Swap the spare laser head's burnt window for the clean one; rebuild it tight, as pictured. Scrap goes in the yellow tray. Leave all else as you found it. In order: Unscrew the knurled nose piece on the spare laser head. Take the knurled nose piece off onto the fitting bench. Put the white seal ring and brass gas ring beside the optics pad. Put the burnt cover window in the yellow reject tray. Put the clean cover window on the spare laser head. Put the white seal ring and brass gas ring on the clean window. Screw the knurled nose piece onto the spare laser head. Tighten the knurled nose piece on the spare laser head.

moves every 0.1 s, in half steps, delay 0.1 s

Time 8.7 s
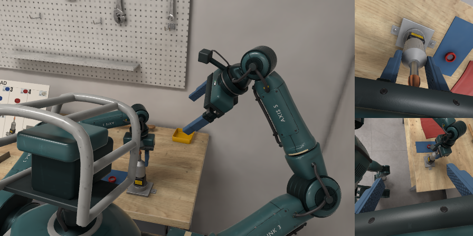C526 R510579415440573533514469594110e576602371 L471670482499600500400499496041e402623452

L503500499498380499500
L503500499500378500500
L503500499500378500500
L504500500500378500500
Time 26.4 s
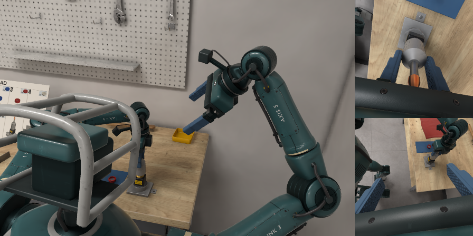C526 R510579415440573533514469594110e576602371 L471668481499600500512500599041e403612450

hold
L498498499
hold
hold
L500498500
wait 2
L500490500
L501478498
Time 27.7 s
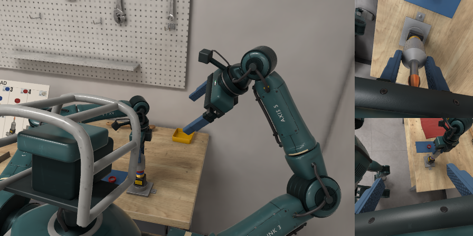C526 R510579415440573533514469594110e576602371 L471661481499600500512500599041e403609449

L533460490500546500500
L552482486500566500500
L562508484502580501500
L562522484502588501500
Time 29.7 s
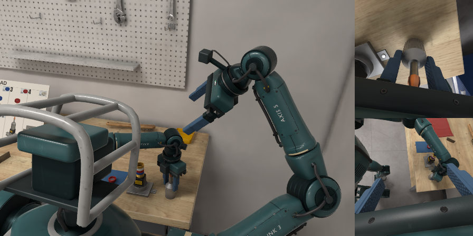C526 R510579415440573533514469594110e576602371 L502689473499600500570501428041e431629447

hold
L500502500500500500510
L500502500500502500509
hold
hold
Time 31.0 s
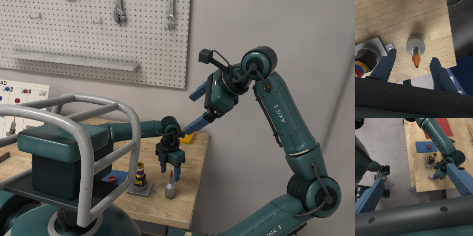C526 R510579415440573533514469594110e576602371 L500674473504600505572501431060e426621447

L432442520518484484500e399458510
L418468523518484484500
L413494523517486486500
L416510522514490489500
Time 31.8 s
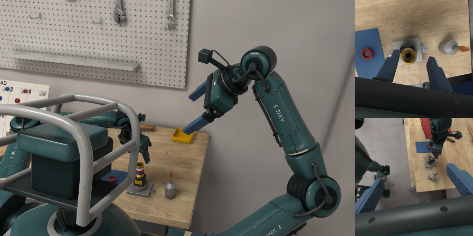C526 R510579415440573533514469594110e576602371 L473663481519594529583500444048e388615449

hold
hold
L500512500
L499524502
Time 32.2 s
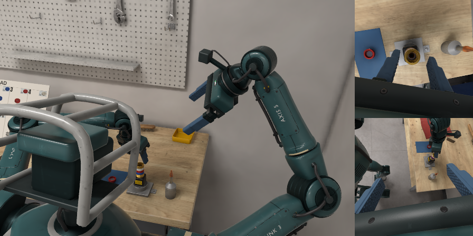C526 R510579415440573533514469594110e576602371 L472664482519594530583501445048e387615449

L499534502
L501536503
L500532500
L500520500500500500476
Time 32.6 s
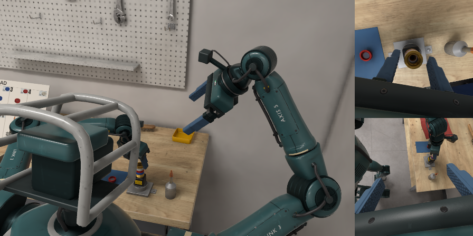C526 R510579415440573533514469594110e576602371 L472671482519594529583501445048e387618450

L500510500
L500506500
hold
hold
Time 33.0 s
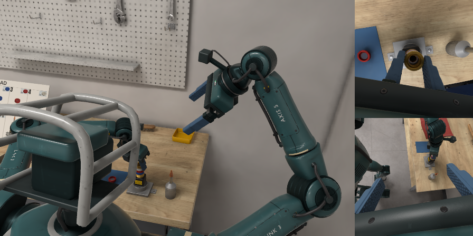C526 R510579415440573533514469594110e576602371 L472673482519594530583501445031e387619450

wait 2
L500492500500500500490
L496480498500498500500
L482470496500496500500
L460472491500494500500
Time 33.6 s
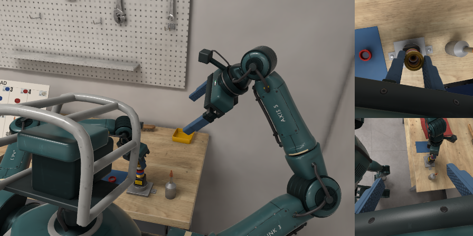C526 R510579415440573533514469594110e576602371 L471670482519594530584501445031e387618450

L434496486500490500500
L415526480500486500500
L409554479498484499500
L415566480498484499500e427524472
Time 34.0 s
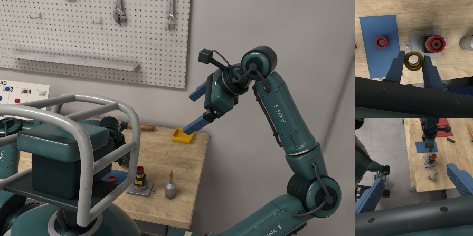C526 R510579415440573533514469594110e576602371 L456672479516593532588501452031e375618447

L427574483500484500500
L443574486500486500500
L465562491499490502500
L484540497
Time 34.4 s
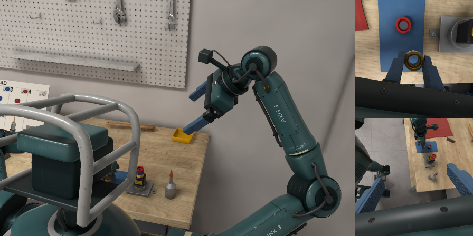C526 R510579415440573533514469594110e576602371 L441687475513594533593500462031e362625441

L496518500
L500506500
L500500500
hold
L500500500
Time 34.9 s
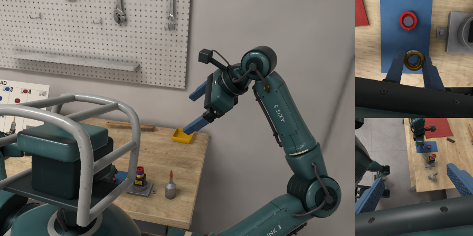C526 R510579415440573533514469594110e576602371 L440691475512594533593501463031e361627441

L502508505
L504518511
L504526511
L502528505
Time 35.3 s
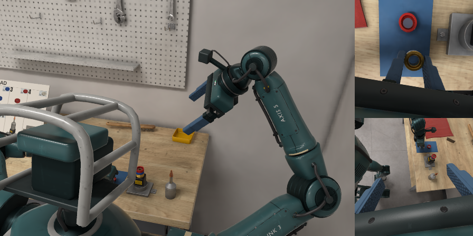C526 R510579415440573533514469594110e576602371 L441694477512594533593501463031e361628442

L501522503
L499512502
L499506502
hold
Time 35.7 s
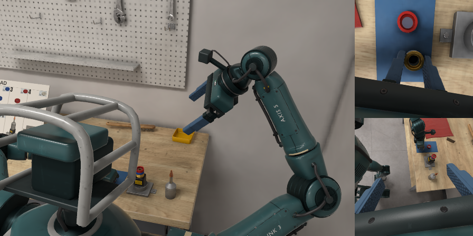C526 R510579415440573533514469594110e576602371 L441697477512594533593501463031e362630442

hold
hold
L500500500
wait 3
L500500500500500500510
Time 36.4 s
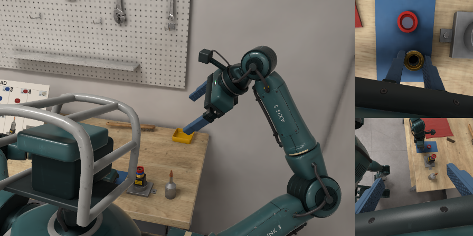C526 R510579415440573533514469594110e576602371 L441697477512594533593501463031e362630442

L500500500500500500509
hold
hold
L500496500500500500507
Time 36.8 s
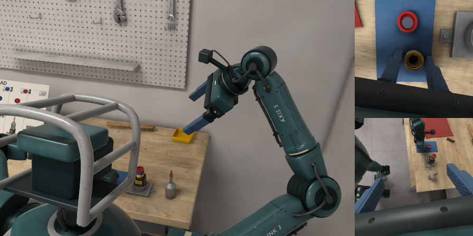C526 R510579415440573533514469594110e576602371 L441697477512594533593501463040e362630442

L500486500
L502468501
L508442501501504498500
L521422503503508499500
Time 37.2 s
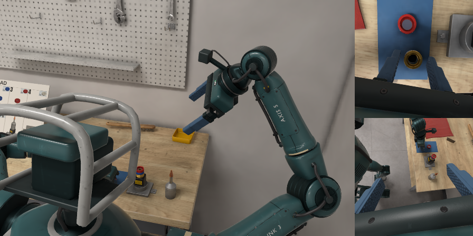C526 R510579415440573533514469594110e576602371 L441693477513594533593501463047e362629442

L543416506503512499500
L563422511503516499500
L579432513503518499500e564462524
L588446515503516499500
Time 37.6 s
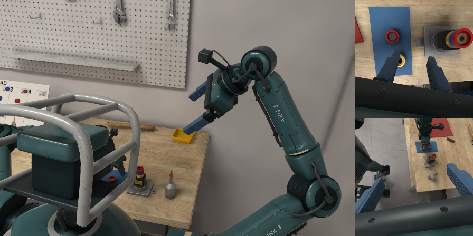C526 R510579415440573533514469594110e576602371 L452676479517593533589500454047e367623444

L588460515503514499500
L575476514501510498500
L552492510501506498500
L531502505503504499500
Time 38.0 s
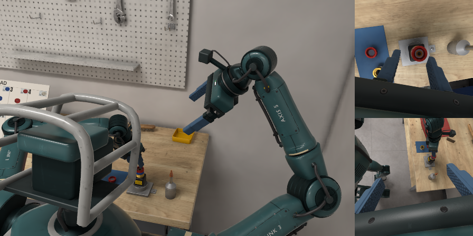C526 R510579415440573533514469594110e576602371 L469668482520592532584500446047e382618449

hold
hold
hold
hold
hold
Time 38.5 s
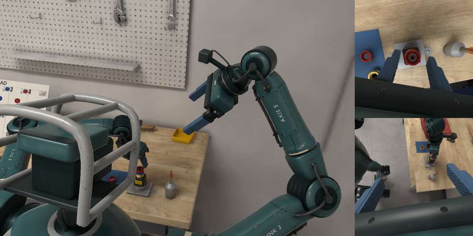C526 R510579415440573533514469594110e576602371 L471669482521592533584501445047e385618449

L502500501
L501502503
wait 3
L500506500
L500516500
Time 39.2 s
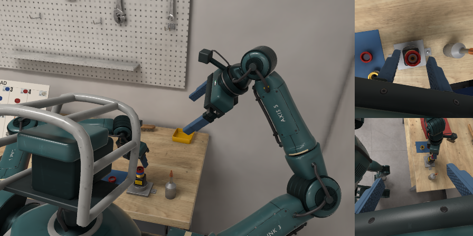C526 R510579415440573533514469594110e576602371 L471669482521592533584501445047e386618450

L501524498
L501528498
L500522500
L500516500498500499477
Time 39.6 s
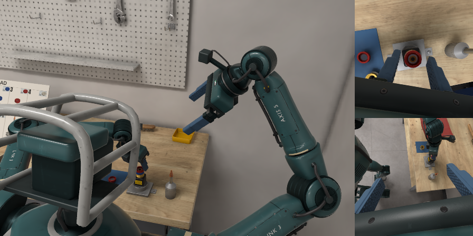C526 R510579415440573533514469594110e576602371 L472673482521592533584501445047e386620450

L500508500
L498504499500500500500
L498502499
hold
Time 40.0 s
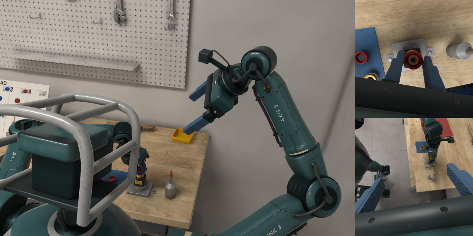C526 R510579415440573533514469594110e576602371 L472675482521592533584500445031e385621450

hold
hold
L500502500500500500490
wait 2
L500490500
L497476503
L485456513500496500500
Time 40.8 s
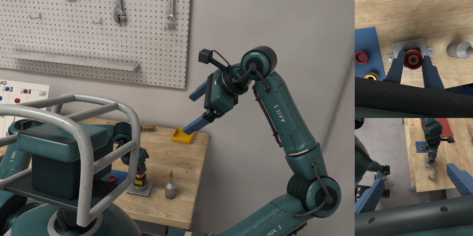C526 R510579415440573533514469594110e576602371 L471675482521592533584500445031e385621450

L470446528500490500500
L446450548500482500500
L425462565500476500500e463484486
L416476572500474500500e461488485
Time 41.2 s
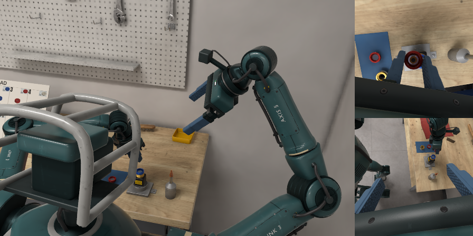C526 R510579415440573533514469594110e576602371 L465665488519592534587500451031e382617449

L415488574502476501500
L418496571502480501500
L425500565502482501500
L444500547500488500500
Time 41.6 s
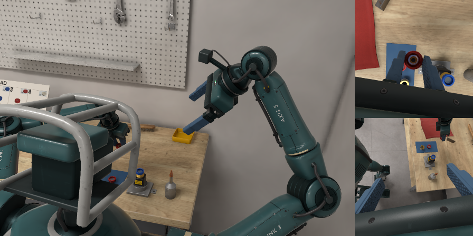C526 R510579415440573533514469594110e576602371 L447662503513592537594500467031e374617446

L465500528500494500500
L484500512
L496500505502498501500
hold
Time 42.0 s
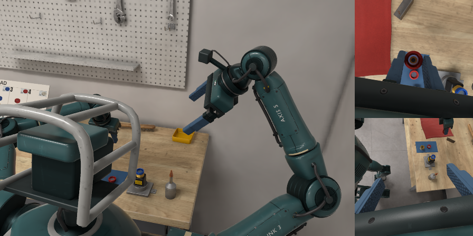C526 R510579415440573533514469594110e576602371 L439662510510592538596500473031e372618445

hold
hold
hold
B502500497
B506498487
